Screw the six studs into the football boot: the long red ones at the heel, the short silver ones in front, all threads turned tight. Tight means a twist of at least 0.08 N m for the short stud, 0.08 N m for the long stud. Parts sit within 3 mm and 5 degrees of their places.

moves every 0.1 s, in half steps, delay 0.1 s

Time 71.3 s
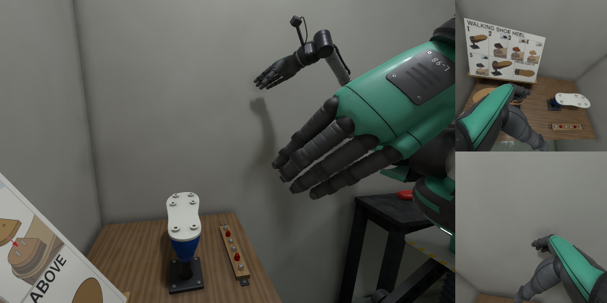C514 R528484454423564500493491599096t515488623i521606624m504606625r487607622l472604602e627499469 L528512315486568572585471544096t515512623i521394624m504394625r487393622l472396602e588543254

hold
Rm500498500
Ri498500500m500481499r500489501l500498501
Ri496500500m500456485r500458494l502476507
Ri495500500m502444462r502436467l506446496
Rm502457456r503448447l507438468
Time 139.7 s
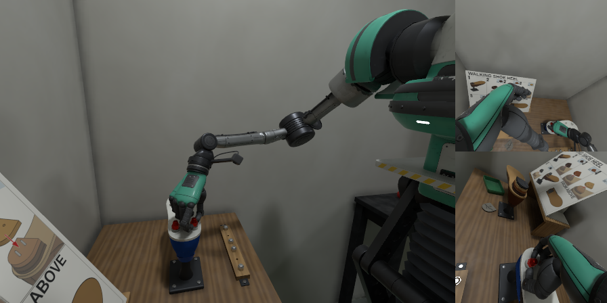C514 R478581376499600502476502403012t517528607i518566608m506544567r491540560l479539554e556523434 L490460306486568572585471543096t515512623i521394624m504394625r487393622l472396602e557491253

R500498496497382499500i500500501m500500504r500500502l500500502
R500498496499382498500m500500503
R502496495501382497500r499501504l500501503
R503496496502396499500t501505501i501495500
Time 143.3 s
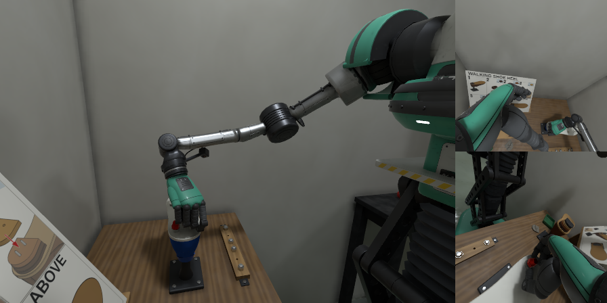C514 R478581375499600501568502427013t517527606i517567607m506543573r490541564l478540557e536515412 L490460306486568572585471544096t515512623i521394624m504394625r487393622l472396602e557491253

R502498499502442499500t500501500i500499500
R503498501502474499500t501504500i501496500
Ri500496501
Rt500503500i500496500
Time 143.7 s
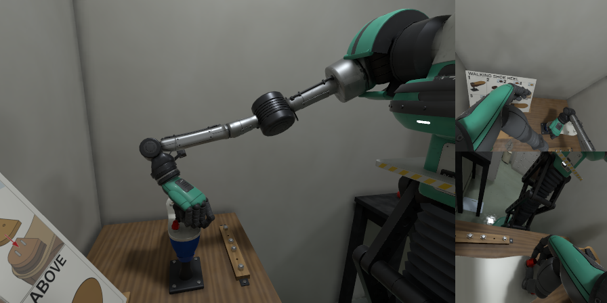C514 R478580375499600501593501463010t517529606i518566607m506543574r490541566l479539559e530509400 L490460305486568572585471543096t515512623i521394624m504394625r487393622l472396602e557491253

R500500500502512499500t500502500i500495500
R500500500500536500500t500502500i500497500
R500500500500564500500t500502500i500501500
R499500503501590502500t500500499i500498499
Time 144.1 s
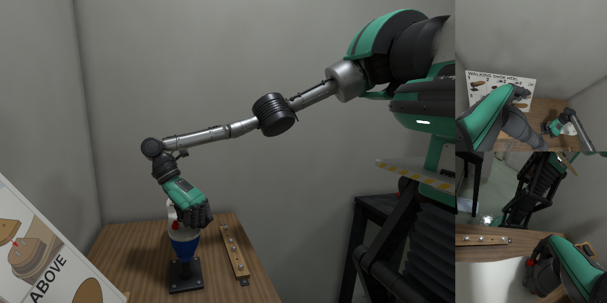C514 R478580375499600502588501452005t517532606i518561608m506543574r490541566l479539559e531511403 L490460306486568572585471543096t515512623i521394624m504394625r487393622l472396602e557491253

R500500504500606500500t501503497i501495497m500500498r500500498l500500498
R501500506498612501500t501506496i501491496m500500497r500500497e578546596
R500500504498614501500m500500497l501500497
R502498504501614502500t501507498i501492497m500500497r500500497
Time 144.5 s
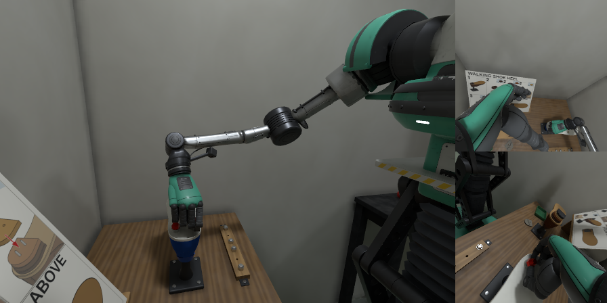C514 R478581375500600502533502406004t517533605i518561607m506543572r490540564l479540558e544520422 L490460306486568572585471543096t515512623i521394624m504394625r487393622l472396602e557491253

R504498503501612502500m500500497r500500497l501500498
R504500503499608503500m500500497l500500498
R504500503499600503500m500500497r500500497l500500498
R504498500499584503500
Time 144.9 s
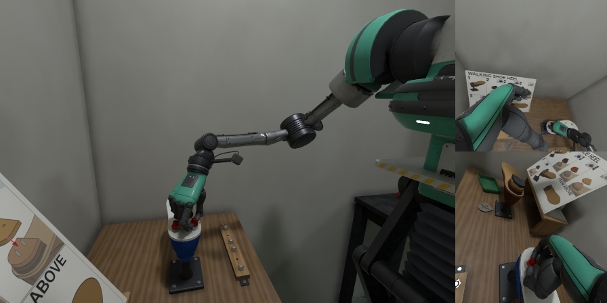C514 R478580376500600503453502412004t517533606i518561608m507543568r490540561l479540555e561525435 L490460306486568572585471543096t515512623i521394624m504394625r487393622l472396602e557491253

R503498501499562503500t501504498i501495498l500500499
R502500499499530503500t500501499i500499499m500500501r500500501l500500501
R502500499500500500500t500499500i500501500
R502500499500470500500t500498500
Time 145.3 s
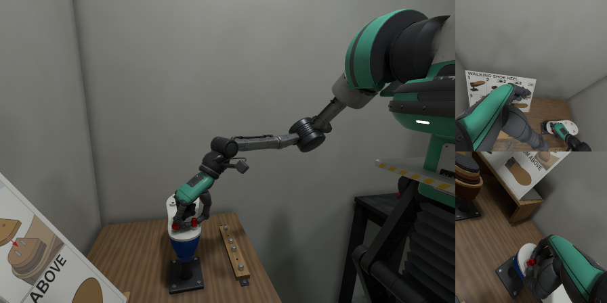C514 R478580376500600501419500442004t517533606i518561608m507543567r490540559l479540554e568529436 L490460306486568572585471543096t515512623i521394624m504394625r487393622l472396602e557491253

R501500497500442500500t500497501i500501500e471482505
R499500498502418499500t500497501i500502499
R497500499500400500500t500497500i500504499
R497500499500390500500
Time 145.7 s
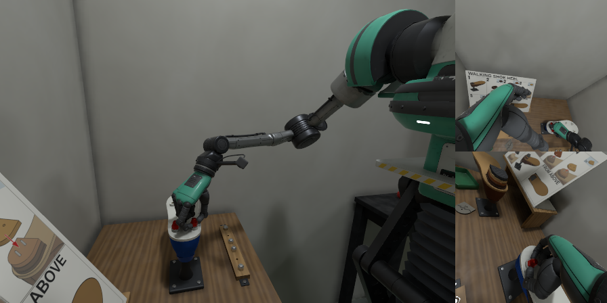C514 R478580375500600502447502415008t517530607i518563608m507544568r490540560l479540555e562525437 L490460306486568572585471543096t515512623i521394624m504394625r487393622l472396602e557491253

R498500496499386498500
R500498496499384498500m500500503r500500502l500500502
R500496496499382498500t500499500m500500505l500500503
R502498495499382498500m500500505r500500502
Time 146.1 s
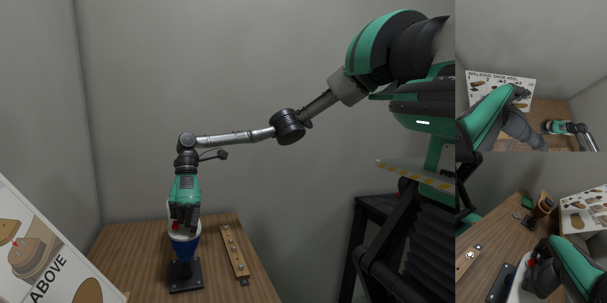C514 R478581375499600502526502404012t517528606i518567607m507543568r490540561l478540555e545520425 L490460306486568572585471544096t515512623i521394624m504394625r487393622l472396602e557491253

R503498496499386498500t501503500i500498500m500500504r500500504l501500503
R502496499502404499500t500505500i500495500
R502494499502428499500
R502496499502460499500t500503500i500495500
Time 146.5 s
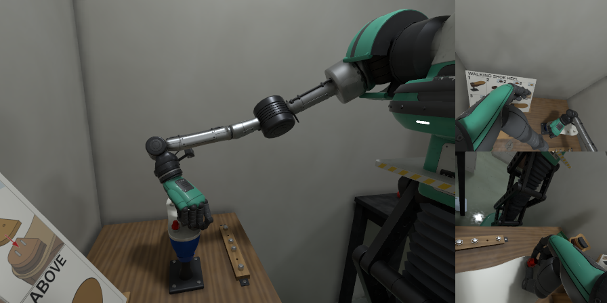C514 R478581375499600500588501452009t517530606i518565608m507543574r490540565l479539559e531511404 L490460306486568572585471543096t515512623i521394624m504394625r487393622l472396602e557491253

Ri500501500
R501500502i500501500
R501500502502500499500t500499499i500497499
Rt501502497i501493497m500500497r500500497l500500498
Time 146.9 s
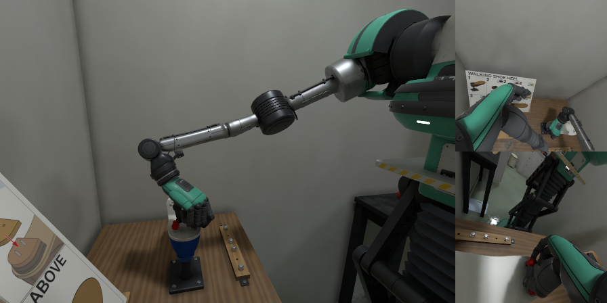C514 R478580375499600501595501469006t517532607i518563608m507543574r490540566l479539559e529508399 L490460306486568572585471543096t515512623i521394624m504394625r487393622l472396602e557491253

Rt501505497i502491496
R500500500500504500500m500500497r500500497l500500497
R498500501501526502500t500506498i501492497m500500497r500500497
R497500504501554502500m500500497r500500497l501501498
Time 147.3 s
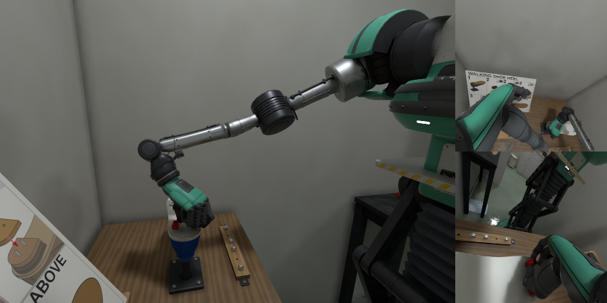C514 R478580375499600501595501468004t518532605i518561607m507543571r490540563l479540557e529508399 L490460306486568572585471543096t515512623i521394624m504394625r487393622l472396602e557491253

R497500504500584500500i501492497m500500497r500500497l501501498
R497502504500606500500m500500497r500500497l500501498
R500502504500614500500m500500497l500500498
R500500504501616502500m500500497r500501497l500500498e585542602
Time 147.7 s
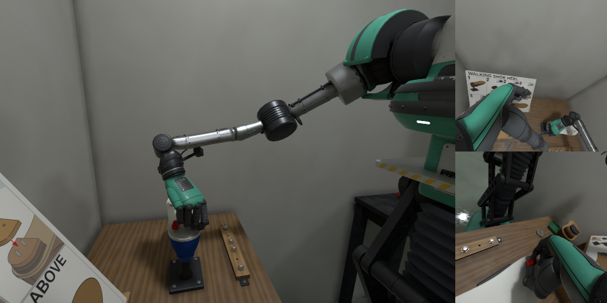C514 R478580375499600502562502422004t518533606i518561608m507543568r490540560l479541555e537516414 L490460306486568572585471543096t515512623i521394624m504394625r487393622l472396602e557491253

R501502506501618502500
R503502505498618501500m500501498l500501498
R504502505498612501500
R504500503499606503500m500501498r499501499e576530526
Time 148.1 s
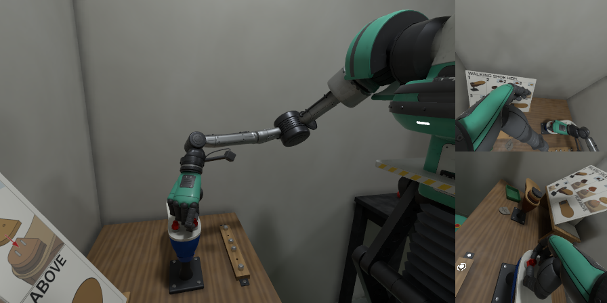C514 R478580375500600503480503402004t518533606i518561608m507544565r491541557l479541552e555523433 L490460306486568572585471543096t515512623i521394624m504394625r487393622l472396602e557491253

R504500503499592503500
R504500500498574501500
R503500501500546500500t500502499i500497498
R503500501500516500500t500499500i500500499m500500501r501499500
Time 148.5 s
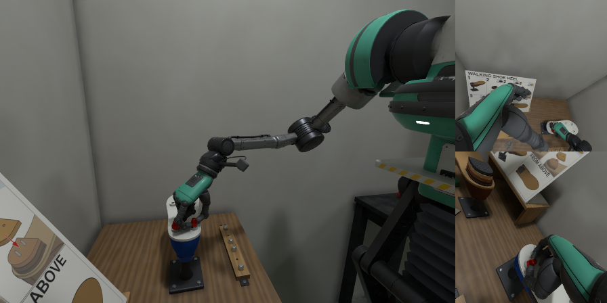C514 R478580376500600501423500436005t517533606i518561608m507545563r490541556l478541552e567529436 L490460306486568572585471543096t515512623i521394624m504394625r487393622l472396602e557491253

R502500499500482500500i500501500
R502500499502454499500t500497501i500502500e478484506
R500502500502426499500t500497501i500502500
R499502498500406500500t500496501i500504500
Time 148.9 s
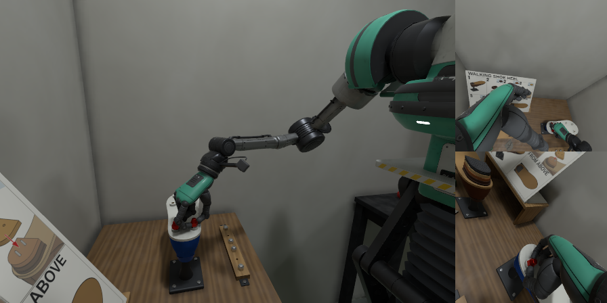C514 R479580376500600502429501429007t517532606i518563608m507545564r491541556l478541551e566528436 L490460306486568572585471543096t515512623i521394624m504394625r487393622l472396602e557491253

R497500499500394500500t500497500
R496498497497388499500t500499499i499503500
R497496495497386499500t500499499i499501499m500499504r500499502l500498502
R500498496499386498500m500499507r499500505l500498505
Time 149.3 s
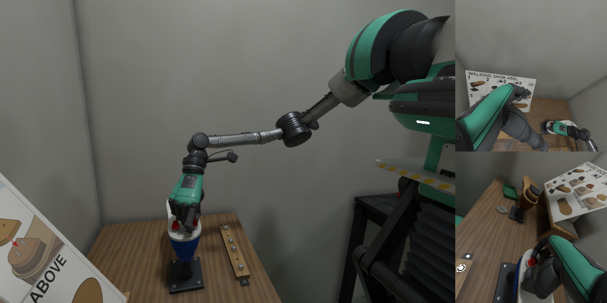C514 R478581376499600502497502400013t517528606i518567608m507545564r491541556l478541551e552523430 L490460306486568572585471544096t515512623i521394624m504394625r487393622l472396602e557491253

R502498495501386497500m500499507r499500505
R502496495501386497500t500501501i500499500m500500507r499500508l501499506
R501496497502400499500t500501500r500500505
R502496499502422499500t500500501r500500504
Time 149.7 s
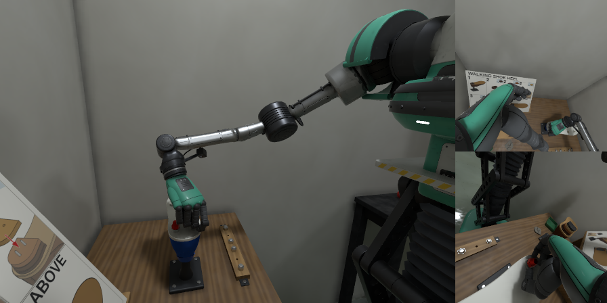C514 R478581375499600501573502432013t517527606i517567607m507543571r490540562l478539557e535514411 L490460306486568572585471544096t515512623i521394624m504394625r487393622l472396602e557491253

R503498501502452499500t500504500i500495500l500500501
Ri501495500
Rt500504500i501495500
R503500501502502499500i501495500
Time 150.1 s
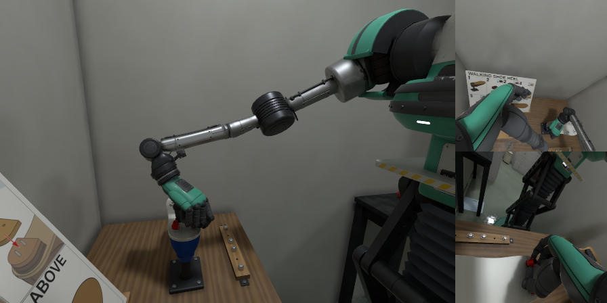C514 R478580375499600501593502464008t517530606i518563608m507544574r490540566l479539560e530509401 L490460305486568572585471543096t515512623i521394624m504394625r487393622l472396602e557491253

R500500500502520499500t500502500i500501500
R500500500502544499500t500499500i500499500
R498500501501572502500t500501498i500497498m500500499r500500499l500500499
R499500503499596503500t501504497i501493497m500500497r500500497l501500497
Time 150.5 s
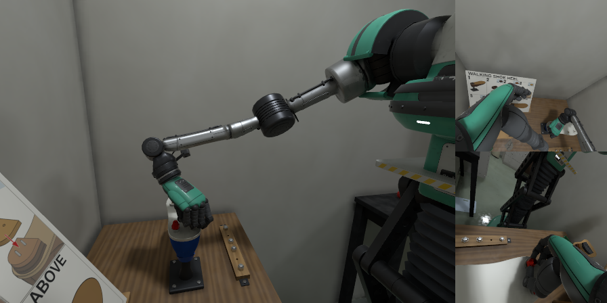C514 R478580375499600502586502450006t517532607i518562608m507544574r490540566l479539560e531511404 L490460305486568572585471543096t515512623i521394624m504394625r487393622l472396602e557491253

R501500506498610501500t501506497i501492496
R501498506498614501500m500500497r500500497
R500498504500614500500t501507498i501492497m500500497r500500497l501500497e586534585
R502498504498614501500m500500497
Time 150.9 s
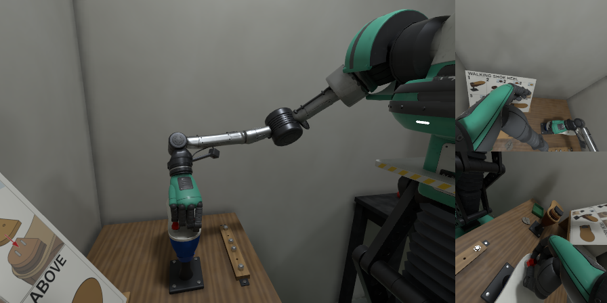C514 R478581375499600503527503404005t517532606i518560607m507544571r490540563l479539557e545521423 L490460306486568572585471543096t515512623i521394624m504394625r487393622l472396602e557491253

R504500505499612503500m500500497r500500497
R504500503499610503500m500500497r500500497l500500498e576522540
R505500502499596503500
R504500500499578503500m500500497l500500498e549528497
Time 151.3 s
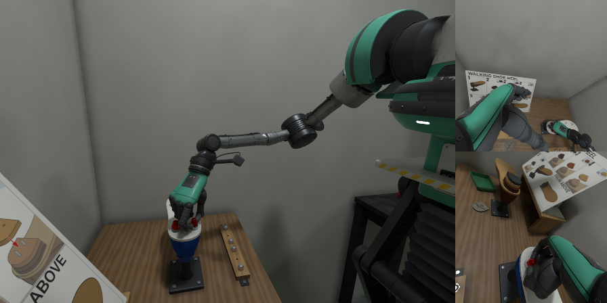C514 R478580376500600502447502415004t517533606i518560608m507544567r490540560l479539554e562526436 L490460306486568572585471543096t515512623i521394624m504394625r487393622l472396602e557491253

R504500500499550503500t501503498i501496498m500500499l501500500
Rt500499500i500499500m500500501r500500501l500500501
R502500499500488500500i500501500m500500502
R501500497502460499500t500498501i500501500l500500501
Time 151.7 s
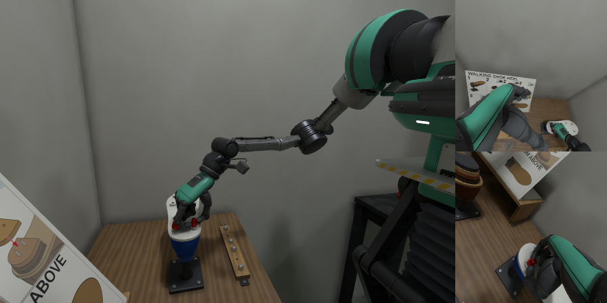C514 R478580376499600501419500441005t517533606i518561608m507544565r490539559l479539553e569530435 L490460306486568572585471543096t515512623i521394624m504394625r487393622l472396602e557491253

R501500497502432499500t500497500i500502499
R500500500500408500500t500496500i500503499
R497500499499396498500i500504499
R496498497499388498500
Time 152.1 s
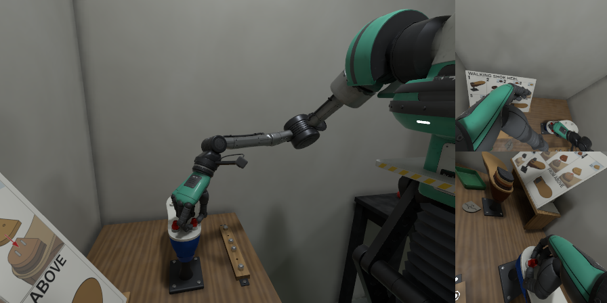C514 R479581376500600502454502411009t517529606i518564608m507544567r490539560l479539554e561525436 L490460306486568572585471543096t515512623i521394624m504394625r487393622l472396602e557491253

R498498496497384499500i499502500m500500501
R500498496497382499500m500500504r500500503l500500502
R502498495499382498500m500500505
R502496495502384499500m500500505
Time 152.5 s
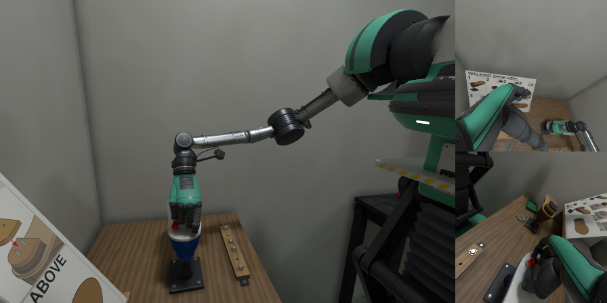C514 R478581375499600502536502407012t517528606i517567608m507544568r491539560l479539554e543520422 L490460306486568572585471544096t515512623i521394624m504394625r487393622l472396602e557491253

R501496497502394499500t501505500i501495500m499500504r500501504l500500504
R502496499502414499500
R502496499502440499500i501495500
R503498501504470498500i500495500
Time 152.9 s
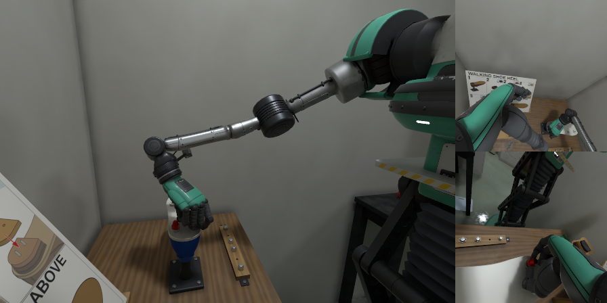C514 R478581375498600500590502457007t517531607i518564608m506543574r491540565l479539559e531510403 L490460306486568572585471543096t515512623i521394624m504394625r487393622l472396602e557491253

Ri499500500
Rt500498499i500499499
Rt500501498i501496498m500500498r499500498l500500498
R500500500500512500500t500505497i501493496m500500497r500500497l501500497
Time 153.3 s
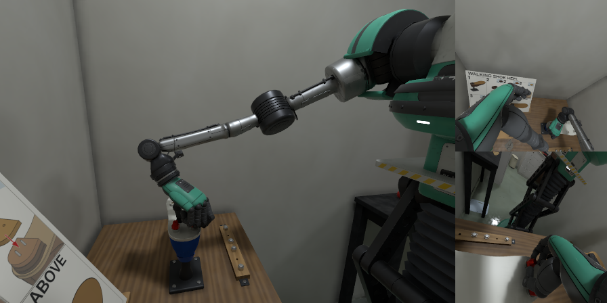C514 R478580375499600502595501469006t517532607i518562608m506543574r491540566l479539559e529508399 L490460306486568572585471543096t515512623i521394624m504394625r487393622l472396602e557491253

R500500500500538500500i501493496
R498500501500568500500t501507498i501492497m500500497r500500497l501501497
R496500502499594503500m500500497r500500497
R497500504499610503500m500500497l500501498
